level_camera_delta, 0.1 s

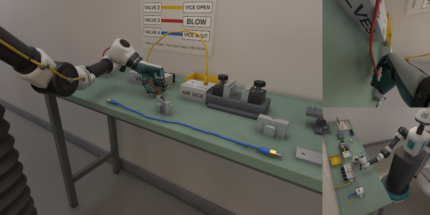R -8 302 804, 31 75 -58, 89 -1 46, 2, tips 18 33 106, 19 58 108, 7 43 64, -10 41 57, -22 41 52. Base. Camera 1181, 0 41 91, 100 0 0

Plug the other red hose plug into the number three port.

R497466509519505504498t500509496i502489495m500500499r500500499l500501499 B500500500
